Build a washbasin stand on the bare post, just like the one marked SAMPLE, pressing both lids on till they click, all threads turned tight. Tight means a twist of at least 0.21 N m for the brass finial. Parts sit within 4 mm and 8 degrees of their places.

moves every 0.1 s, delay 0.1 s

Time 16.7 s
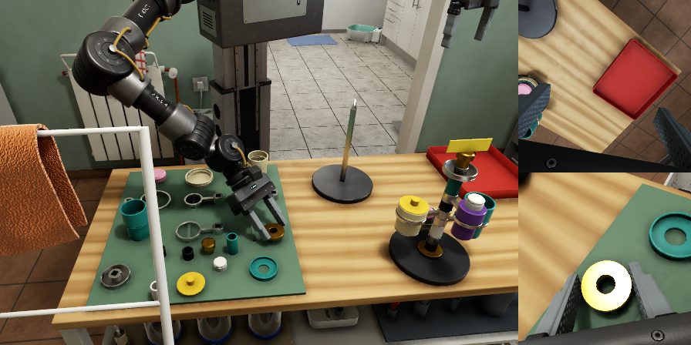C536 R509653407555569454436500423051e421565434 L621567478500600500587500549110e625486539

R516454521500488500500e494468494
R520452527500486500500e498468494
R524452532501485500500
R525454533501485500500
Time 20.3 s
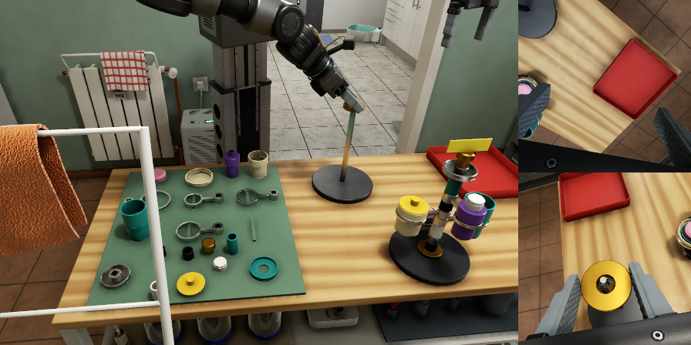C536 R560601461572570506507500400051e460526428 L621567478500600500587500549110e625486539

R500535500e503530498
R499542501e502536499 Le500499501
R499548500e502542501
R499552500e500545502
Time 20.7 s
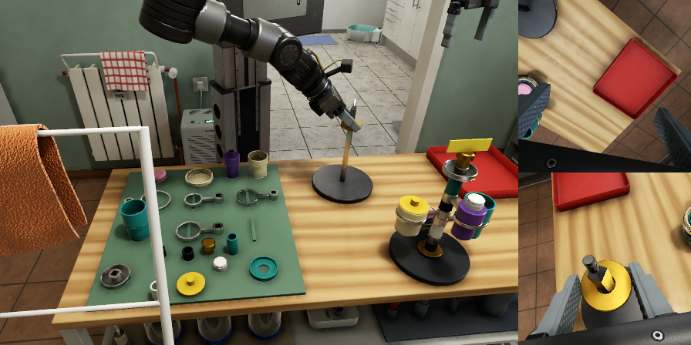C536 R560613461571570505507500400051e461537428 L621567478500600500587500549110e625485539

R500552500e501543504
R500552500e502542506
R500552500e503541508
R499549500e502538509
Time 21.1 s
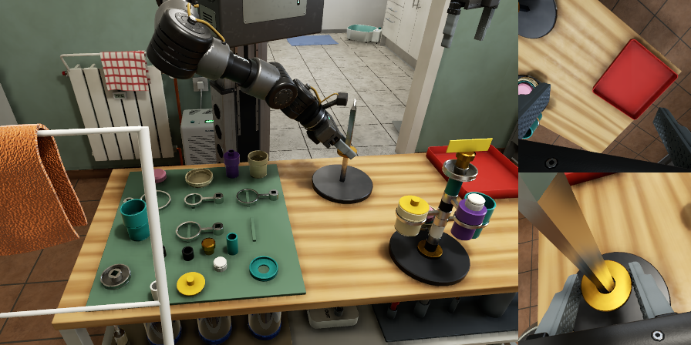C536 R560633461572570506508500400051e462553429 L621567478500600500587500549110e625485539

R499543501e502533509
R499534500e502526508
R499526500
R500519500
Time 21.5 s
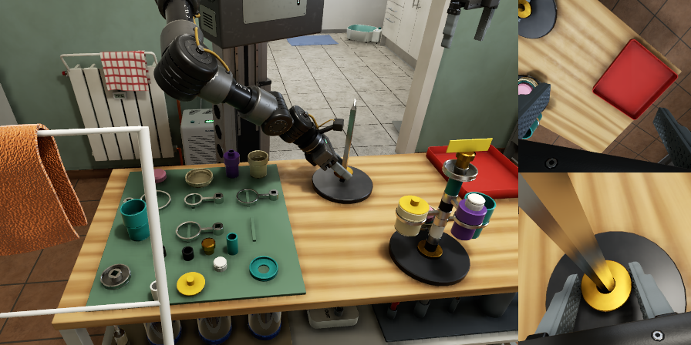C536 R560651461572570506507500400051e463566433 L621567478500600500587500549110e625486539

R500514501
R500510501
hold
hold
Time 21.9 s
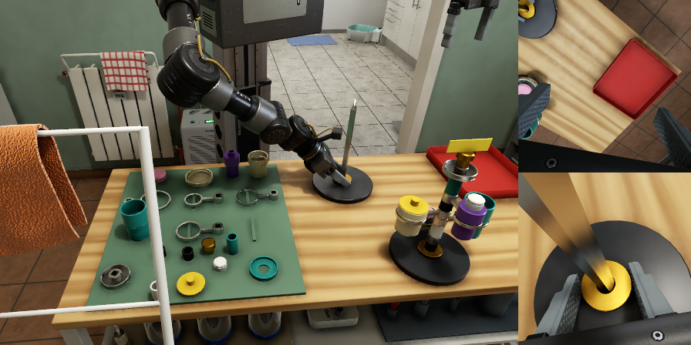C536 R560656461572569505507500400051e463571434 L621567478500600500587500549110e625485539

hold
R499501500500500500512
hold
hold
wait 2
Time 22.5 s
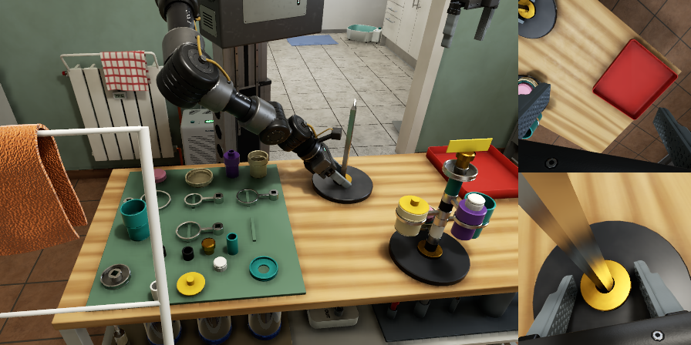C536 R560656461572569505507500400063e463571434 L621567478500600500587500549110e625486539

hold
R496497500
R489490499
R481484495500499500500
R474481490500497500500
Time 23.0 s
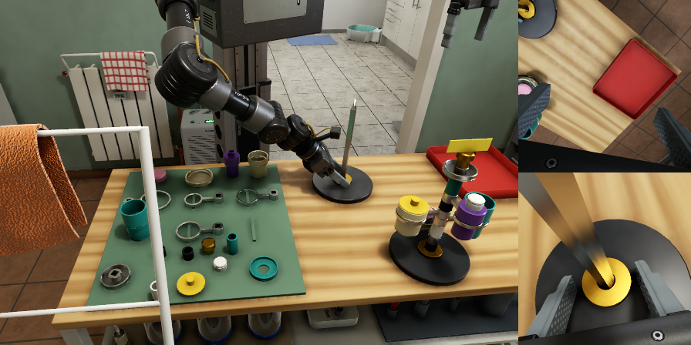C536 R559656462572569505507500400063e461570434 L621567478500600500587500549110e625486539

R467482484500495500500
R461483476500494500500e462473490
R456486471500493501500e453478494
R453487468500493501500e448482498
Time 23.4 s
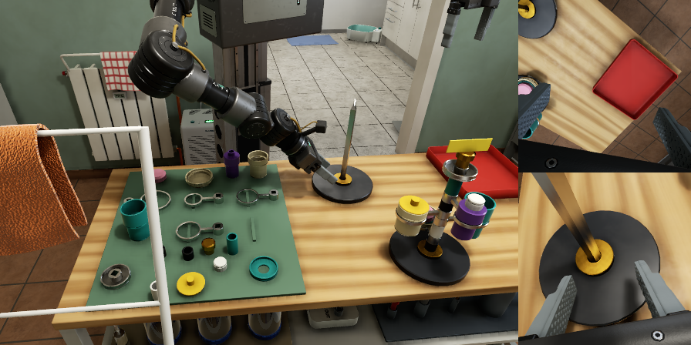C536 R548649457572569508511500401063e449563430 L621567478500600500587500549110e625486539

R451489467500492500500
R451490466500492500500
R452491465500492500484
R452492465500493501500e461488507
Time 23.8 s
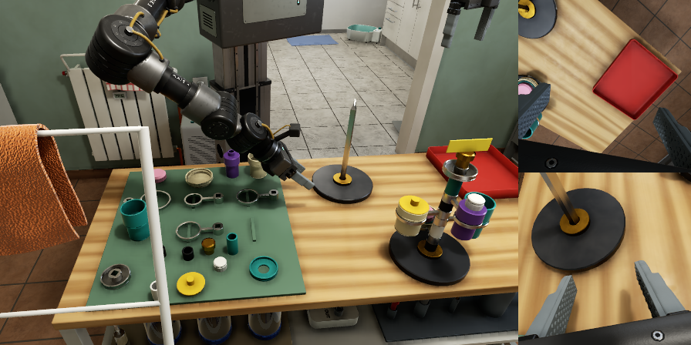C536 R528644443570570516522500403063e430556430 L621567478500600500587500549110e625485539

R452493465500493500500
R452494465500493500500
R452495465500492500500
R452496464500492501500
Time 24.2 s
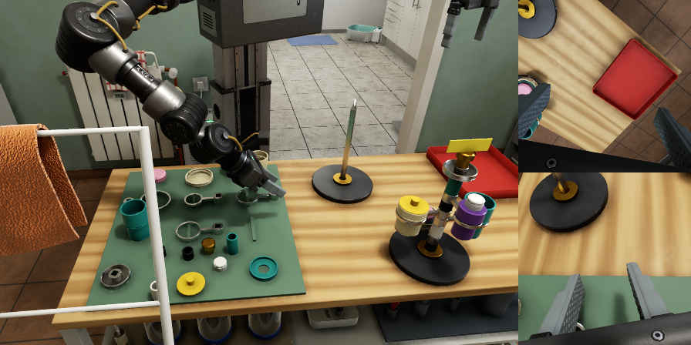C536 R509641430568570522532500405047e416551433 L621567478500600500587500549110e625486539

R452498464500493501500
R452498464500493501500
R452501464500493501500
R452502464500492500500
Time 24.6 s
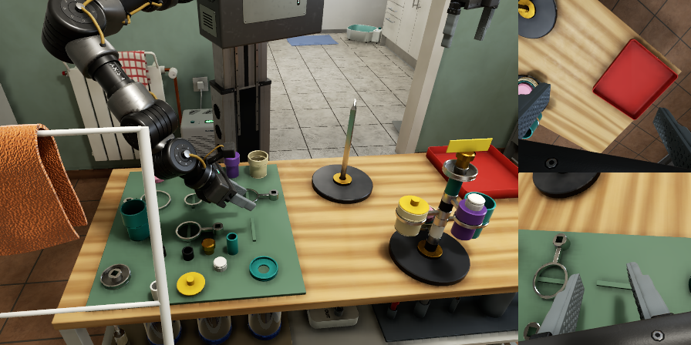C536 R491639416565570529541500409047e411547434 L621567478500600500587500549110e625485539

R453505464500492500500
R454508465500493501500
R459512469500493501500
R466515474500494501500
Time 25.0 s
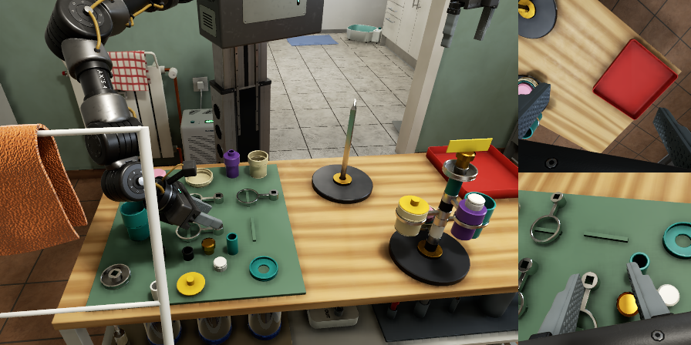C536 R472641402562570535550500413047e415548433 L621567478500600500587500549110e625485539

R475518482500495500500
R485519489500497500500
R493515496500498500500
R499508499
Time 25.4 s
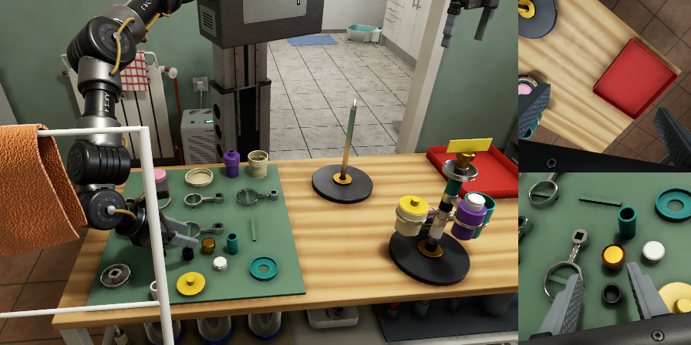C536 R461647394559570539555500417047e424559432 L621567478500600500587500549110e625485539

hold
hold
hold
R500508500499500501500
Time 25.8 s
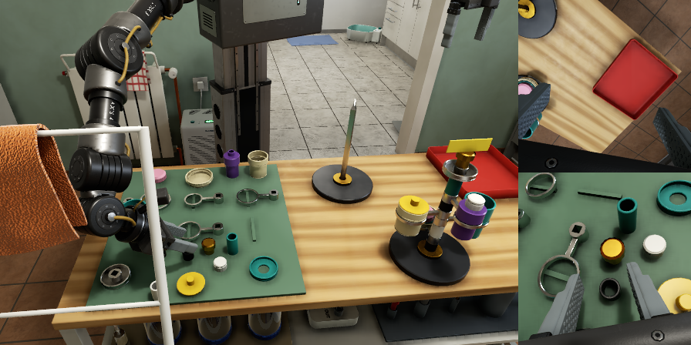C536 R461649394559570540556500417047e426561432 L621567478500600500587500549110e625485539

R500517500
R500522500
R500520500
R501515500
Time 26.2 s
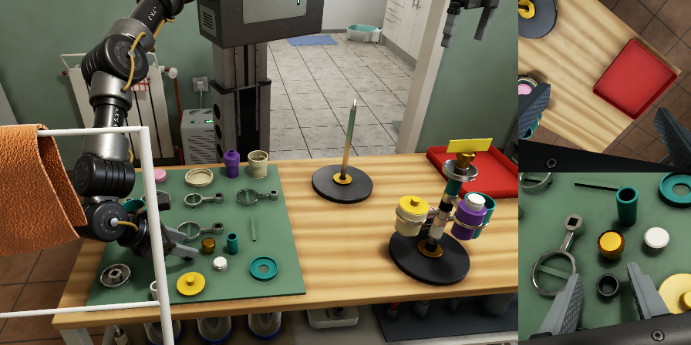C536 R461654394558571539556500417047e428567433 L621567478500600500587500549110e625486539

R501510501
R500505500
hold
hold
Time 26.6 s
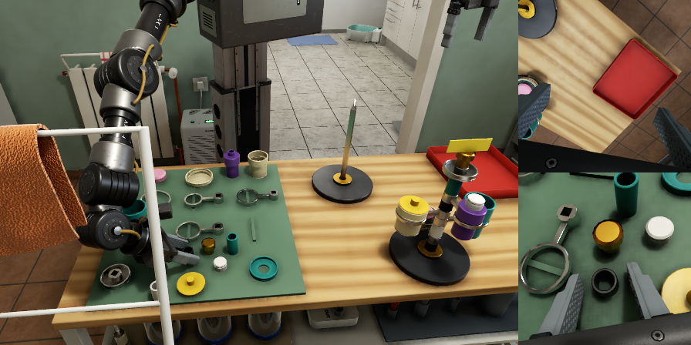C536 R461658394558571539556500417047e431573435 L621567478500600500587500549110e625485539

R500500500500500500460
R500500500500500500460
R500500500500500500460
R500500500500500500470
